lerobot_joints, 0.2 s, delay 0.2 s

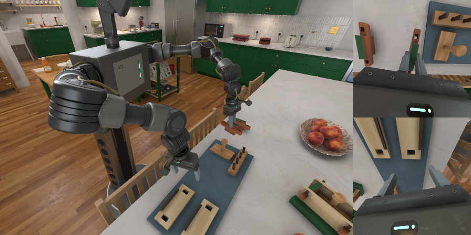R joints 108 37 -126 105 -50 3 -113, 556 -251 105, 16 16 -97, -99 2 -16, 84. L joints 100 19 -116 76 -55 9 130, 661 164 106, 21 -16 -97, -36 -93 7, 15. Torso joints 831. Base. Camera 698 -657 667, -35 75 -56, 91 43 1
{"right_j1.pos": 108.1, "right_j2.pos": 36.6, "right_j3.pos": -125.6, "right_j4.pos": 104.8, "right_j5.pos": -50.3, "right_j6.pos": 3.1, "right_j7.pos": -112.8, "right_grip.pos": 77, "left_j1.pos": 99.8, "left_j2.pos": 19.2, "left_j3.pos": -116.3, "left_j4.pos": 76.2, "left_j5.pos": -55.4, "left_j6.pos": 8.8, "left_j7.pos": 129.8, "left_grip.pos": 14, "t1.pos": 831.2, "forward.pos": 0.0, "left.pos": 0.0, "turn_left.pos": 0.0}

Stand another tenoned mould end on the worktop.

{"right_j1.pos": 103.7, "right_j2.pos": 33.0, "right_j3.pos": -126.1, "right_j4.pos": 92.3, "right_j5.pos": -60.8, "right_j6.pos": 10.3, "right_j7.pos": -109.7, "right_grip.pos": 77, "left_j1.pos": 96.5, "left_j2.pos": 19.4, "left_j3.pos": -117.0, "left_j4.pos": 79.8, "left_j5.pos": -53.6, "left_j6.pos": -3.1, "left_j7.pos": 136.7, "left_grip.pos": 0, "t1.pos": 831.0, "forward.pos": 0.0, "left.pos": 0.0, "turn_left.pos": 0.0}
